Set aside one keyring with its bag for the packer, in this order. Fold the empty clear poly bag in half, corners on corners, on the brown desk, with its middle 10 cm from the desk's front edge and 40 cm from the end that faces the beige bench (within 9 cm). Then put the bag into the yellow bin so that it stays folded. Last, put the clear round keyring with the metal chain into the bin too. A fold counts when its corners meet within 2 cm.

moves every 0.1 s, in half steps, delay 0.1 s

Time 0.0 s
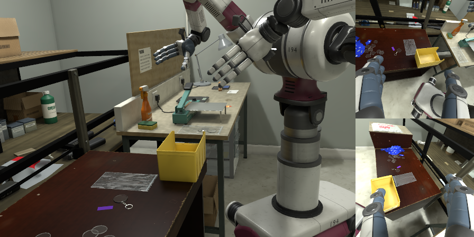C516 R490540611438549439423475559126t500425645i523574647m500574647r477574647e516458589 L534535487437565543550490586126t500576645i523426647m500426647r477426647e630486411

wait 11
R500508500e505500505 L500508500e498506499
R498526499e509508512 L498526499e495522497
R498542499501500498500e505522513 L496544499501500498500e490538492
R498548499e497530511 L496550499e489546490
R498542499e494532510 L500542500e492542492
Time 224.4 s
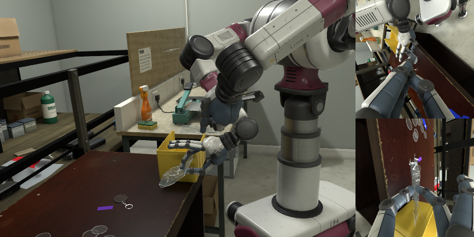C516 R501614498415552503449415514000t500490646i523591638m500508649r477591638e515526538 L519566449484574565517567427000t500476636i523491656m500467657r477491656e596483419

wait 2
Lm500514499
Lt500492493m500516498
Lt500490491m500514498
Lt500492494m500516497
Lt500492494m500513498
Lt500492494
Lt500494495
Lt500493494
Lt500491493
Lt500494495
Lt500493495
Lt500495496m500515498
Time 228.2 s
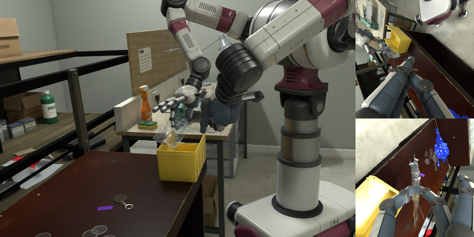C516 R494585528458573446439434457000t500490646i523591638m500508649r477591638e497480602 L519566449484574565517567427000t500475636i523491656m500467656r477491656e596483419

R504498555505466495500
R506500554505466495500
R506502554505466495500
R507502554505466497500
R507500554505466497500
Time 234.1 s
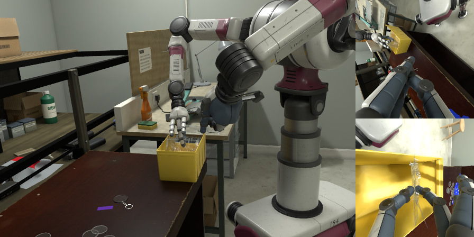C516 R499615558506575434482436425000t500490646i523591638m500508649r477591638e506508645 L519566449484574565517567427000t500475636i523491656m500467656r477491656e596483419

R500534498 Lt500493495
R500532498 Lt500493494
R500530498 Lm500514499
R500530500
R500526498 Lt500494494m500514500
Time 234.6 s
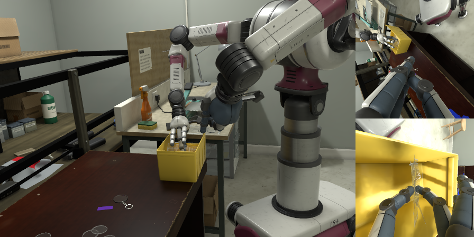C516 R498624558506575434482436425000t500490646i523591638m500508649r477591638e505517645 L519566449484574565517567427000t500474636i523491656m500467656r477491656e596483419

R500516498
Lm500515499
Lt500494495
Lm500518497
Lt500493494m500515498
Lt500493495m500514498
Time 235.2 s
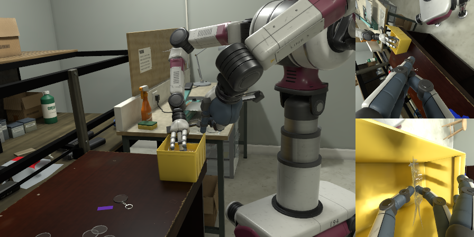C516 R498627558506575434482436425000t500490646i523591638m500508649r477591638e505521644 L519566449484574565517567427000t500475636i523491656m500468656r477491656e596483419

Lt500494495
Lm500514499
Lt500495495
Lm500514500
hold
Lm500514499
hold
Lt500494495m500515498
Lm500514498
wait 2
Lm500513499
hold
Lm500513500
Lt500494494
Rt500506497m500489495
Rt500501498i500504497m500496497r500504497 Lt500494495m500517498
Rt500492499i500509494m500507498r500509493
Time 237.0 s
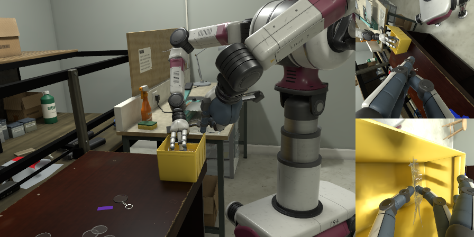C516 R498627558506575434482436425000t500490646i523591638m500508649r477591638e505521644 L519566449484574565517567427000t500476636i523491656m500467657r477491656e596483419

Rt500487499i500509493m500513498r500511492 Lt500492493m500514498
Rt500487499i500508494m500514499 Lt500490491
Rt500492500m500509500 Lt500493495
Lt500494495
Rt500499500m500501500 Lt500495496
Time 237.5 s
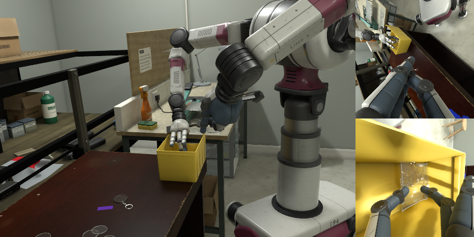C516 R498627558506575434482436425025t500478645i523601631m500521647r477601630e505521644 L519566449484574565517567427000t500475636i523491656m500467656r477491656e596483419

Rr500502498
Lt500493495m500514498
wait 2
R501500504 Lm500514499
R504498516 Lt500494494
R506494525
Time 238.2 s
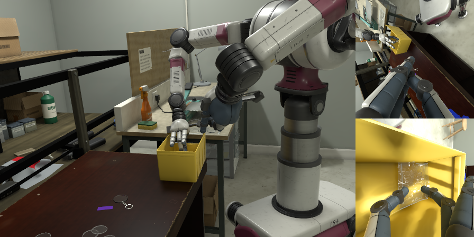C516 R499627558506575434482436425025t500478645i523602630m500521647r477601631e506521645 L519566449484574565517567427000t500474636i523491656m500467656r477491656e596483419

R507492529
R506486525
R504470517506500499500 Lt500494495
R502454510510500498500
R500444502512500497500
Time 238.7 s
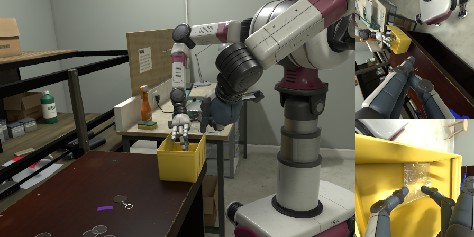C516 R500622565506576436481438424025t500478645i523602630m500521647r477601631e509516649 L519566449484574565517567427000t500474636i523491656m500467656r477491656e596483419

R499438494516498496500
R496426484521498495500 Lt500494495
R493420481523500494500
R494432483522500497500
R497454488516500498500 Lm500514498
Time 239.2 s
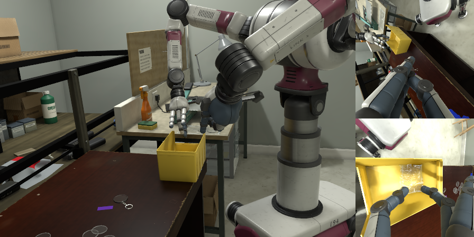C516 R499603562509585449479451415025t500478645i523602630m500521647r477601631e503489635 L519566449484574565517567427000t500474636i523491656m500467656r477491656e596483419

R499478494508500498500
hold
Lm500514499
hold
hold
Lt500494494m500514500
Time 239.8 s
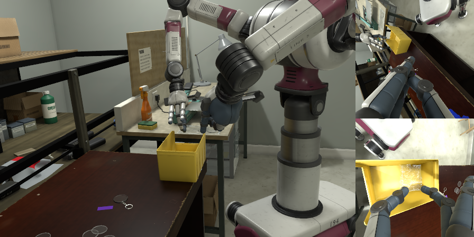C516 R499599561510588453479456413025t500478645i523602630m500521647r477601631e503479627 L519566449484574565517567427000t500474636i523491656m500467656r477491656e596483419

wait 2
Lm500516499
Lt500494494m500515498
Lt500493495m500515498
Lt500493494m500514498
Lt500494496
Lt500494495
Lt500495496
Lt500494495m500514499
Lt500495495
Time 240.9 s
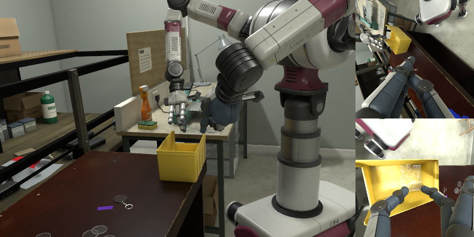C516 R499599561510588453479456413025t500478645i523602630m500521647r477601631e503479627 L519566449484574565517567427000t500475636i523491656m500467656r477491656e596483419

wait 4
Rt500499500m500501500
Rt500491503m500509503
Rt500473505m500527504
Rt500460503m500542502 Lt500494496
Rt500456497m500542497
Rt500468495m500528495 Lm500514498
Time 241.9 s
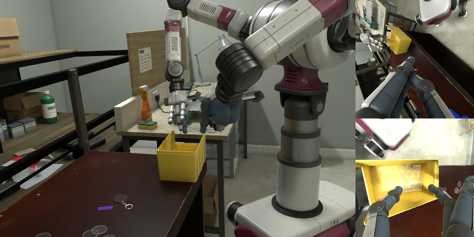C516 R499599561510588453479456413071t500457650i523602630m500546651r477601631e503479627 L519566449484574565517567427000t500475636i523491656m500468656r477491656e596483419

Rt500480495 Lt500494495m500514499
Lt500495495
Rt500496498
Rt500499499m500501500
hold
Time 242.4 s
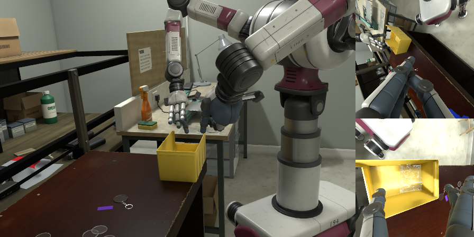C516 R499599561510588453479456413126t500425645i523602630m500573647r477601631e503479627 L519566449484574565517567427000t500475636i523491656m500467656r477491656e596483419

hold
hold
hold
Lt500494496m500514498
hold
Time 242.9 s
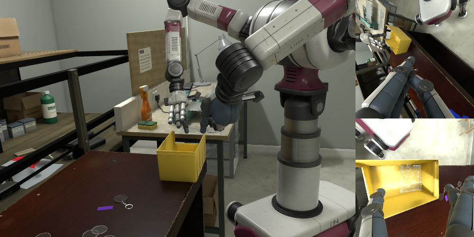C516 R499599561510588453479456413126t500424645i523602630m500574647r477601631e503479627 L519566449484574565517567427000t500475636i523491656m500468656r477491656e596483419

hold
Lt500493493m500514499
Lt500495495
hold
Lm500514499
Lt500495495
Lm500514500
hold
Lm500514499
Lm500517498
Lt500492494m500517497
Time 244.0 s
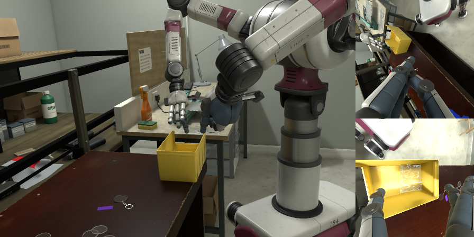C516 R499599561510588453479456413126t500424645i523602630m500574647r477601631e503479627 L519566449484574565517567427000t500476636i523491656m500468656r477491656e596483419

Lm500513498
Lt500492493m500513499
hold
Lt500495495m500514499
hold
hold
Lt500492494
hold
Lt500494496m500514498
Lt500494495
Lt500493494
Lt500495496
Lt500495495m500514499
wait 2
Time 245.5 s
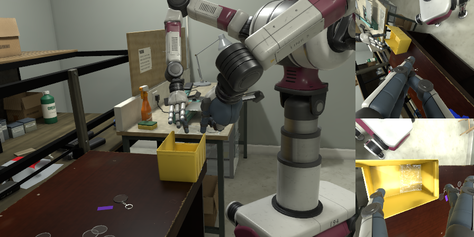C516 R499599561510588453479456413126t500424645i523602630m500574647r477601631e503479627 L519566449484574565517567427000t500475636i523491656m500467656r477491656e596483419

Lm500514500
hold
Lm500514499
hold
Lt500493494
Lm500517497
Lm500514498
Lm500513498
Lm500513499
hold
Lt500493494
hold
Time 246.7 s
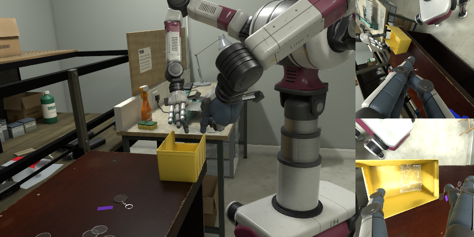C516 R499599561510588453479456413126t500424645i523602630m500574647r477601631e503479627 L519566449484574565517567427000t500475636i523491656m500467656r477491656e596483419

hold
Lt500493495
hold
Lt500493494
Lt500493495
Lt500494495m500514498
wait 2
Lm500514499
Lt500494494
Lm500514500
hold
Lm500515499
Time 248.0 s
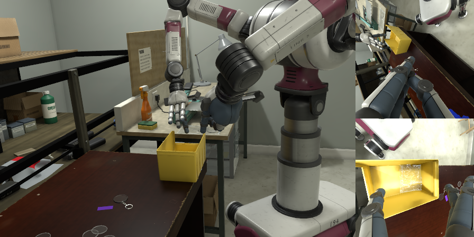C516 R499599561510588453479456413126t500424645i523602630m500574647r477601631e503479627 L519566449484574565517567427000t500474636i523491656m500466656r477491656e596483419

Lt500494495
hold
Lt500493494m500514498
Lt500493495
Rt500501500m500499500r500502498 Lt500494495
R496496493502506500500t500510500m500491500
R490490484505512503500t500513500m500488500 Lt500495495m500514499
R480482472507520504500t500511500m500489500r500502498
R474478463508528506500t500509500m500489500
R471476460510532508500t500507500m500489500
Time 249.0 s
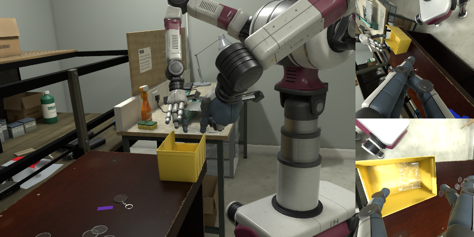C516 R497597558505589455472458413108t500436645i523602630m500562647r477601631e503475620 L519566449484574565517567427000t500475636i523491656m500467656r477491656e596483419

R471476458510534508500t500506500m500489500
R470474456510534508500t500506500m500489500
R470476456510534506500t500507499m500489495
R466480455512534505500t500508499m500489491 Lt500495496
R459486453511534503500t500508500m500494494
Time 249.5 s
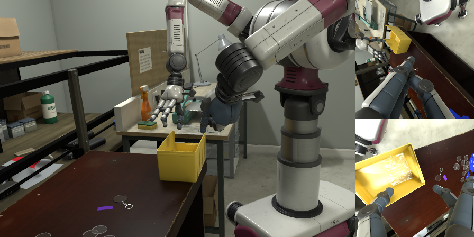C516 R489591547487593465449464422082t500445645i523602630m500545646r477600631e506463595 L519566449484575565517567427000t500475636i523491656m500467656r477491656e596483419

R452494448509534502500t500509498m500496494
R446502443508534500500t500509494
R440512441507534496500t500509491m500498497
R432518437507534494500t500506495m500497498 Lt500495495
R428524436506534492500t500502504i500499501m500494498r500500499
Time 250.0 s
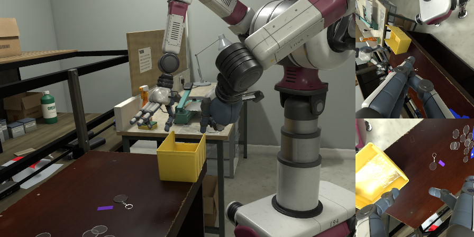C516 R475590533478595479427470439060t500458640i523602630m500536637r477600631e514462565 L519566449484575565517567427000t500475636i523491656m500467656r477491656e596483419

R426526436504532493500t500501499i500501499m500501500r500502498e520572400 Lm500514500
R424528437504532493500t500502498i500501499m500501500e516588409
R425528432504534493500t500503498i500499501m500497500r500502498e504596433 Lt500494495m500514499
R427528432504534493500t500500495i500501499m500502500r500504496e481602466
R427528440504532493500r500503498
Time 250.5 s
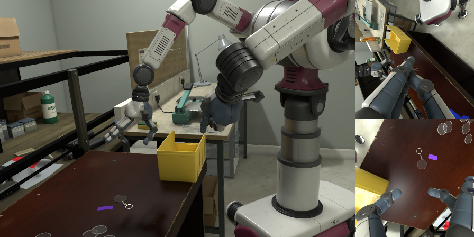C516 R456597516482598491409480464053t500463638i523601631m500534635r477599633e518483541 L519566449484575565517567427000t500476636i523491656m500467657r477491656e596483419

R435524455505528495500t500499497i500502498r500503498 Lt500492494m500514498
R452518465503520497500r500504496 Lm500513498
R470510481500512500500 Lt500494495
R486504493r500503497 Lt500494495
Ri500503497 Lt500493495
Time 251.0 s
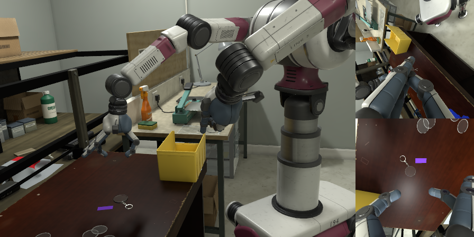C516 R443603504487599498402486484056t500462634i523601631m500536636r477599632e512508540 L519566449484574565517567427000t500475636i523491656m500467656r477491656e596482419

Lm500514499
R500500500500500500500 Lt500494494
Lt500494494
Rr500504496
hold
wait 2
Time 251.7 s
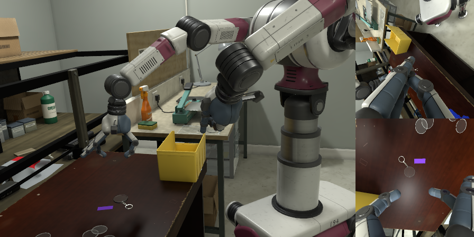C516 R442603504486599497402486484056t500462634i523601631m500536636r477600632e512509540 L519566449484574565517567427000t500475636i523491656m500467656r477491656e596483419

Lt500494495
R500504500e498502500 L500504500e500504500
R500518502e492510502 L500518500500500498500e499520496
R500538502e488524503 L500536500t500493495e500540492
R500554500501500498500e486536502 L498552499501500498500t500495496m500514498e498550486
R500556500e485536498 L500554498t500493494e498552486
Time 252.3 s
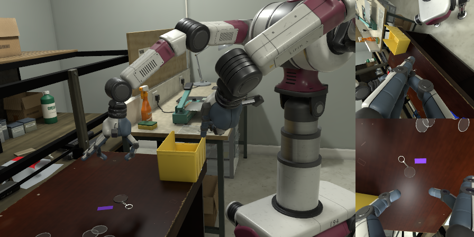C516 R442607504486599498402486484056t500462634i523601631m500536636r477600632e511511540 L519570449485575565517566427000t500475636i523491656m500467656r477491656e596487418

R500552500e486528495 L500550500t500494495e500550485
R500540500e488518493 L500540500t500494495m500514499e502540485
R500536500e488514493 L500536500e500538485
R500534498e487510491 L500534500t500494494e502536485
R498522499e487498491 L500526500m500514500e508532482
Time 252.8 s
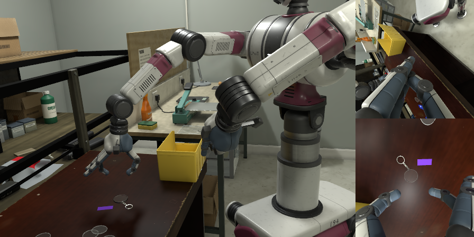C516 R442620504487599498402487484056t500462634i523601631m500536636r477600632e507519539 L519583449486574565518567428000t500474636i523491656m500467656r477491656e596499414

R498502499499500502500e493488496 L500506500500500502500e511516487
R500492500 Lm500515499
hold
R502506501 L502506501500500500500t500494495m500518497
L498506499m500515498
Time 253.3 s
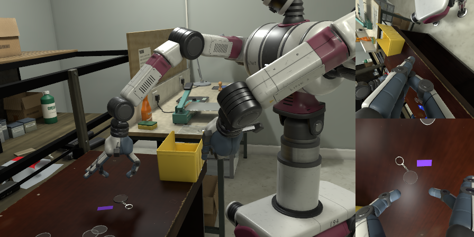C516 R442621504486599497402485484056t500462634i523601631m500536636r477600632e506517538 L519585449485574565517567428000t500475636i523491656m500467656r477491656e597503412

Lt500494496m500514498
Lt500494495m500513499
Lt500493494
hold
hold
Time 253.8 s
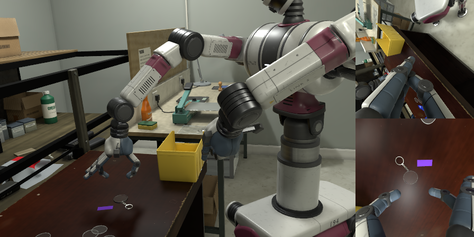C516 R442622504486599497402486484056t500462634i523601631m500536636r477600632e506518538 L519585449484574565517567428000t500475636i523491656m500467656r477491656e597503412

hold
hold
Lt500494495
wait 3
Lm500514498
hold
Lm500514498
hold
Lm500514499
hold
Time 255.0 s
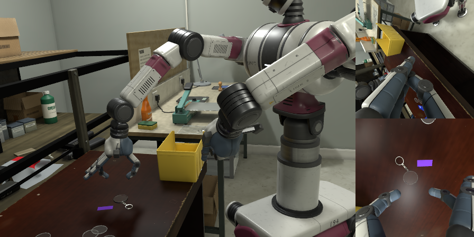C516 R442622504486599497402486484056t500462634i523601631m500536636r477600632e506518538 L519585449485574565517567428000t500474636i523491656m500467655r477491656e597503412

R500502500
R500520500500500494500 Lt500494494m500514500
R500540500503500487500
R500556498504498484500
R500558498502498485500 Lm500519498
R502550500501500487500 Lm500515498
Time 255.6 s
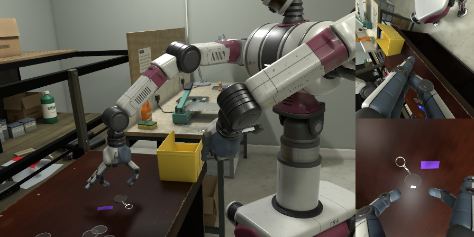C516 R442631504495600500402495483056t500462634i523601631m500536636r477600632e503528539 L519585449484574565517567428000t500475636i523491656m500467656r477491656e597503412

R500538500 Lt500493495m500518497
R498530500501500498500 Lt500492494m500513498
R500526498 Lt500494495m500513499
R500526500 Lt500494494
R500524500 Lt500495495
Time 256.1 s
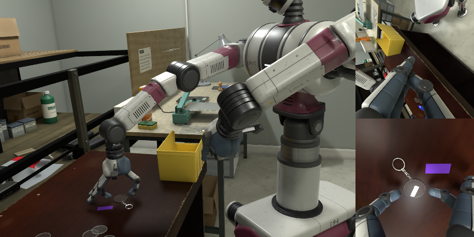C516 R442640504500600501401500483056t500462634i523601631m500536636r477600632e502546543 L519585449484574565517567428000t500474636i523491656m500467656r477491656e597503412

R500516502
R500508500t500502498i500502498m500496495r500503497 Lt500495496
Rt500505495m500495495
R498508500m500495496
Rt500504497m500495499 Lt500494495
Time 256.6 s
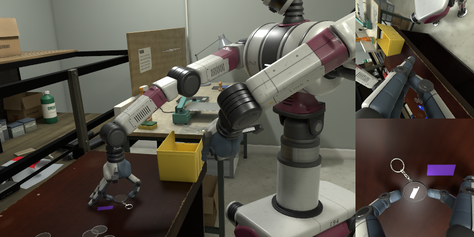C516 R443643504500600501401500483049t500465631i523600631m500532631r477599632e502551544 L519585449485574565517567428000t500475636i523491656m500467656r477491656e597503412

R498502499m500495500 Lt500493495m500514498
R500502498t500502500m500499500
R500504500t500499503i500502498m500498499r500503497
Rt500501503i500499500m500495498r500500499 Lm500514499
R500504500i500496503r500497502 Lt500494494
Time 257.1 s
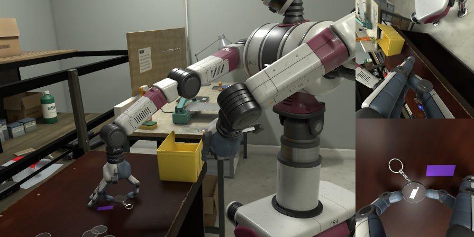C516 R442643504500600500401500483044t500467629i523599632m500529630r477599633e502552544 L519585449484574565517567428000t500474636i523491656m500467655r477491656e597503412

Rt500503499i500495504m500495499r500496503 Lm500514500
R502506501500500498500t500504498i500496503r500496503
Lm500515499
Ri500497502r500497502 Lm500516498
Ri500497502 Lt500494495m500515498
